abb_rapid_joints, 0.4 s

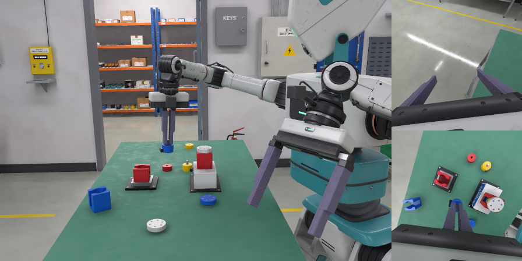R joints 107 58 -92 96 -82 100 133, 476 -331 182, 5 -2 -100, -99 8 -6, 8. L joints 95 73 -70 124 -105 96 62, 473 353 223, 52 14 -84, 26 -97 0, 128. Torso joints 346. Base. Camera 820 850 521, -34 -91 -24, -93 36 -2
T_ROB_R: MoveAbsJ [107.5,58.4,-91.7,96.1,-82.1,100.2,133.0], vmax, fine, tool0;
T_ROB_R: g_MoveTo 8.4;
T_ROB_L: MoveAbsJ [94.8,73.2,-69.9,124.2,-104.8,95.5,62.1], vmax, fine, tool0;
T_ROB_L: g_MoveTo 128.0;
Set_torso [346.0];
Set_base [0.0,0.0,0.0];

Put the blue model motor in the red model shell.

T_ROB_R: MoveAbsJ [102.1,56.0,-93.4,78.3,-87.6,94.4,129.3], vmax, fine, tool0;
T_ROB_R: g_MoveTo 0.0;
Set_base [-0.1,0.0,0.0];
